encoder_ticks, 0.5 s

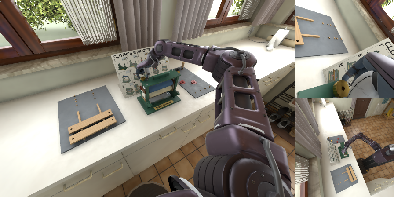R joints 105 56 -106 82 110 -52 -18, 577 -250 206, 0 0 -100, 78 63 0, 20, tips 13 17 105, 12 62 105, 5 36 62, -8 34 55, -18 33 50. Torso joints 772. Base. Head -28 46. Camera 122 -41 560, 61 -32 -72, -47 -88 0
3246,2686,837,2986,3296,1459,1841,20,13,17,105,12,62,105,5,36,62,-8,34,55,-18,33,50,772,0,0,2048,1730,2572

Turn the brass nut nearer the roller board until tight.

3255,2687,826,3001,3268,1470,1888,0,15,47,94,17,33,95,5,36,58,-8,34,52,-18,33,47,772,0,0,2048,1730,2572
